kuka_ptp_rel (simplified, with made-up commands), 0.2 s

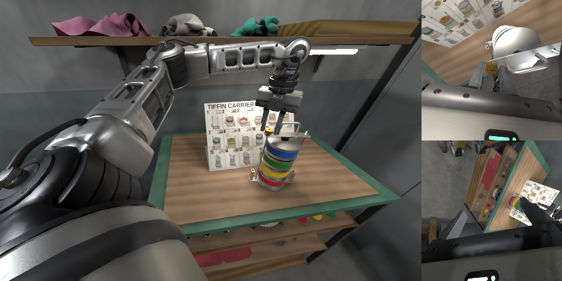R joints 144 89 -87 124 -35 103 -127, 222 -260 1267, 11 52 -85, -13 85 50, 110. L joints 112 42 -102 84 -74 94 58, 499 234 1120, 0 0 -100, 30 -95 0, 29. Torso joints 462. Base. Head 49 35. Camera 98 66 1352, 54 61 -58, 75 -66 0

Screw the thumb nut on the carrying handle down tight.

L: PTP_REL {A1 0.03, A2 0.00, A3 -0.01, A4 0.03, A5 0.01, A6 0.00, A7 0.41}
